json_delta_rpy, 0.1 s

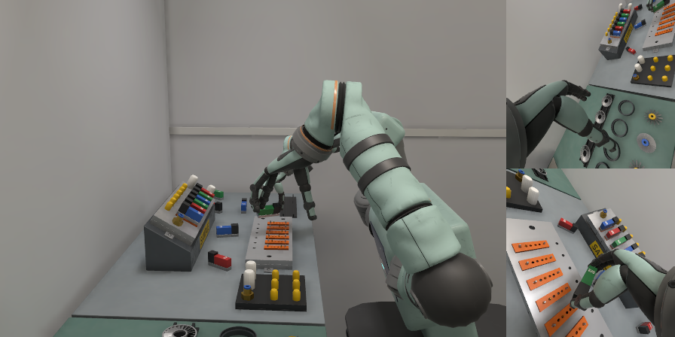R 422 -326 104, -1 4 -100, 92 40 1, 62, tips 13 3 105, 18 77 105, 4 77 105. L 371 296 298, 0 0 -100, -88 48 0, 81, tips 13 10 103, 18 -89 104, 3 -90 105. Base. Camera 366 1084 549, 7 -97 -22, -100 -7 0

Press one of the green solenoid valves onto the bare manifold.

{"right": {"position": {"x": -5.7, "y": 10.4, "z": 1.0}, "rotation": {"roll": -0.7, "pitch": -0.3, "yaw": 2.2}, "grip": 0.58}}
